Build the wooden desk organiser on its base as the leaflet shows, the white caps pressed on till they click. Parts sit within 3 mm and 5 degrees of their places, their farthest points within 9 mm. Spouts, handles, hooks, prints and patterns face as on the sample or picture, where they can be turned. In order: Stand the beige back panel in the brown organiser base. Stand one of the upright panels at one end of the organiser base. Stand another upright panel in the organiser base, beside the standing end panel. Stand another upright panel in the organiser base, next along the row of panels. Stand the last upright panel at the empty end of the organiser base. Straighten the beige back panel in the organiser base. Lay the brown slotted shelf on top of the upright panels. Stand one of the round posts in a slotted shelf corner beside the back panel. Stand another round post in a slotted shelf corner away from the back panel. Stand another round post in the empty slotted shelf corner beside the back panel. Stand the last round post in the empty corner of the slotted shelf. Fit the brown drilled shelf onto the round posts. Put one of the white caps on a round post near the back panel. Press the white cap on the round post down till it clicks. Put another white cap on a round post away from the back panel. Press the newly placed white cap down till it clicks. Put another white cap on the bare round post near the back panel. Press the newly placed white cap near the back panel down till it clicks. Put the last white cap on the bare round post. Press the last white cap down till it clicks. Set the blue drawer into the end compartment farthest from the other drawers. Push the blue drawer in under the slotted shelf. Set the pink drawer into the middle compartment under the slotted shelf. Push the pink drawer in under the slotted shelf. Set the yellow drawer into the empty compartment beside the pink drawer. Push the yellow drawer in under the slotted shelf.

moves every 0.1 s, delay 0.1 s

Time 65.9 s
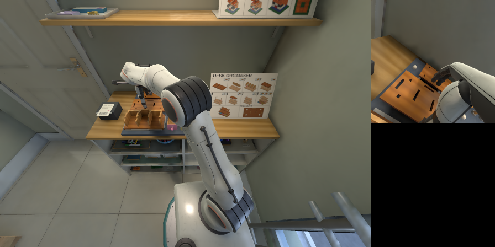C550 R431634423500600500500500600116t521497677i534635678m509635678r486557594l470555585e498546310

R501510501500500500500
R501509500
R501504499
hold
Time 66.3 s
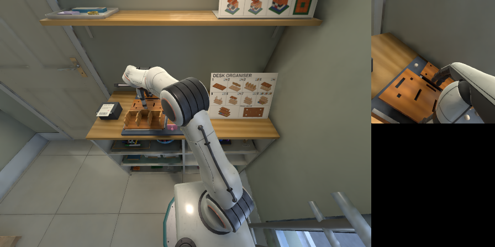C550 R431639424500600500500500600116t521497677i534635678m509635678r486557594l470555585e497548311

hold
hold
R501503502
R502507504
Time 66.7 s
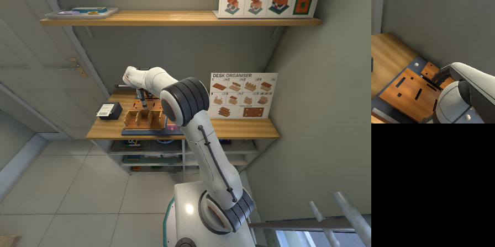C550 R431640424500600500500500600116t521497677i534635678m509635678r486557594l470555585e497548311

R502509504
R501508502
R500507500
R501506498
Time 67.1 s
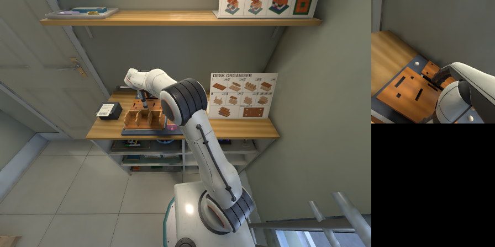C550 R431643426500600500500500600116t521497677i534635678m509635678r486557594l470555585e496549313

R501503496
R501502494
R501501493t501501500
R501501492t501498500i499502501m500503500
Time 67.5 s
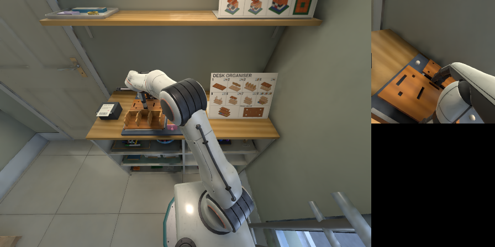C550 R431645425500600500500500600118t521497677i534636678m509636678r486557594l470555585e496549313

Rt501495500i499504501m500505500
R501500498i499504500m500505500
R501499501t500498500m500502500
R501499501i501500500
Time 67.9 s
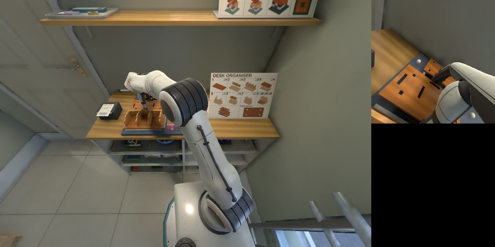C550 R431646423500600500500500600128t522492677i533641678m509641678r486557594l470555585e496548312

R501501500i501499500m500499500
R501502500
R501503499
R501502499
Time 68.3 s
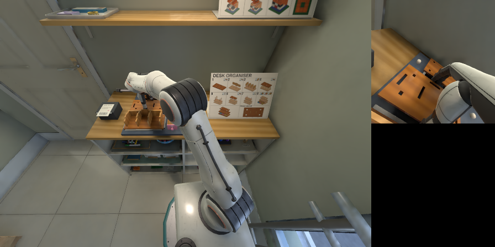C550 R431646423500600500500500600127t522492677i534640678m509641678r486557594l470555585e496549312

R501501499
hold
Rt500503500i500497500m500497500
Rt500505500i500495500m500495500
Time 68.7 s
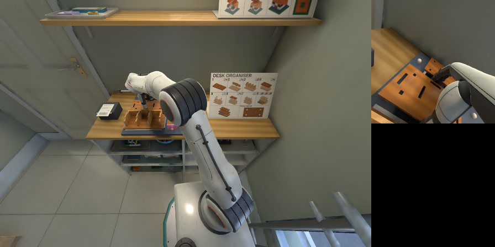C550 R431647423500600500500500600127t522492677i534640678m509641678r486557594l470555585e496549313

Rt500506500i500495500m500495500
Rt500507500i500501500m500495500
Rt500503501i500502500m500495500
Rt500514502i499493501r500500498l500500499
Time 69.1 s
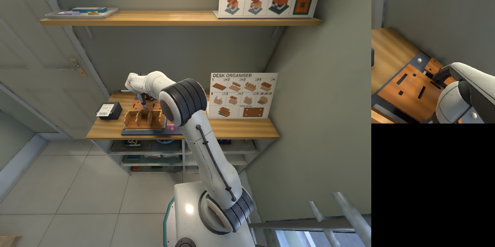C550 R431647423500600499500501600122t521493676i534638678m509636678r486557594l470555585e496549313

Rt500526503i499486502m500490500r500500496l501500496
Rt501537501i499483501m500485499r500500496l501501496
Rt501535501r500500496l501501496
Rm500484499r500500496l501501496
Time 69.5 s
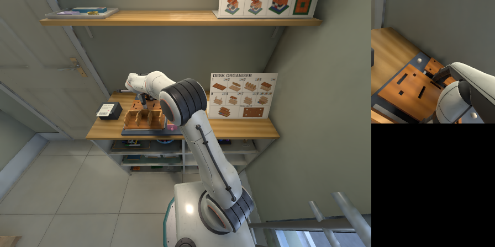C550 R431647423500600499500501600118t521496677i534635678m509636678r486557590l470556581e496549313

Rr499500496
Rr499501496l500501497
Rr500501496l500501497
R501498499
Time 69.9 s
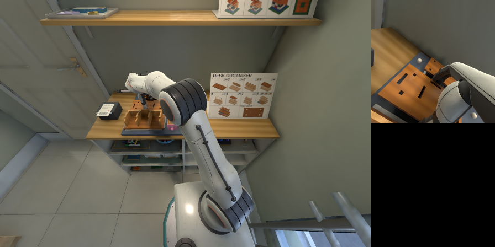C550 R431647423500600499500501600118t521497677i534636678m509636678r486557585l470557577e496549313

R501491499r500501497l500501497
R501482499
R501466499r499502498l500501498
R501455499
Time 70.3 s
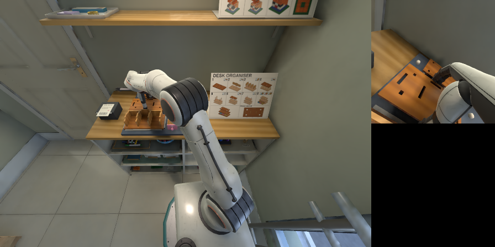C550 R431643423500600500500500600118t521497677i534636678m509636678r486558581l469558573e497548312

R501449497
R501450495r500502498l500501499
R501451492
R501453489
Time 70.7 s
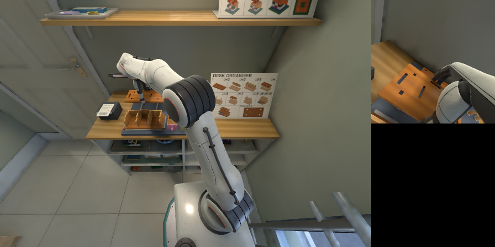C550 R431622422500600500500500600118t521497677i534636678m509636678r486561580l469560572e500544308

R500456481
R500463473
R501480465
R502499460
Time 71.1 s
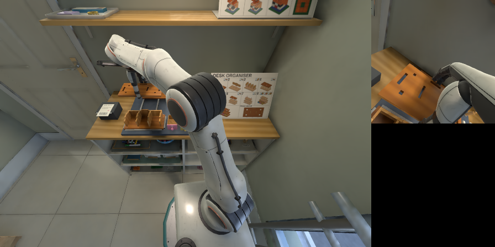C550 R431605412500600501500499600118t521497677i534636678m509636678r486561579l469560572e503539301

R501515458
R501524459
R502528465
R502528473
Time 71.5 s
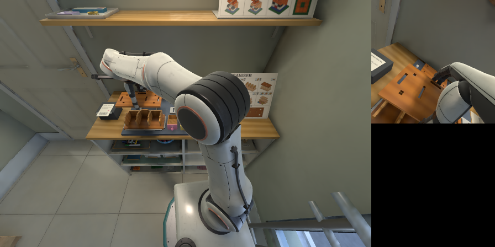C550 R431613395500600501500499600118t521497677i534636678m509636678r486561579l469560572e508533290

R501528481
R501528487
R501524493
R501517496
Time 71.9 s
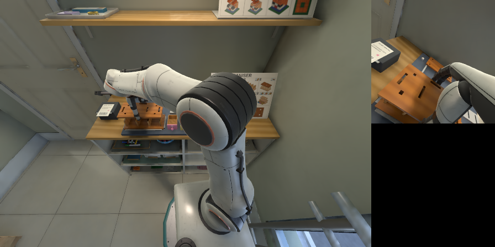C550 R431626388500600500500500600118t521497677i534636678m509636678r486561579l469560572e510532287

R501508498
Rt502532501i499483502
hold
hold
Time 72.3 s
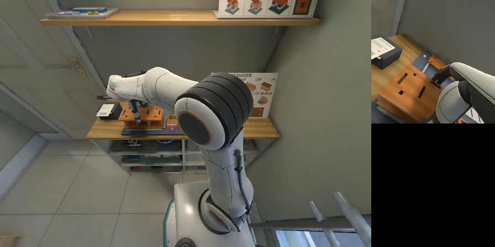C550 R431629387500600500500500600118t522497677i534636678m509636678r486561579l469560572e509532288

R501502499
R501506499
R500507499499500500500
R500505500
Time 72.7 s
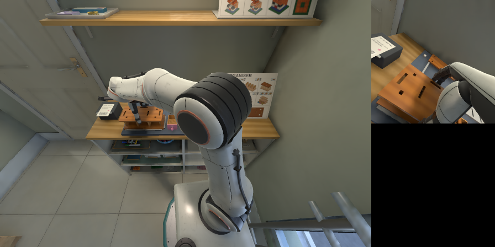C550 R431632387500600500500500600118t522497677i534636678m509636678r486561579l469560572e508533288

R502502500500500500500
R504501499
R503503499
R501504499
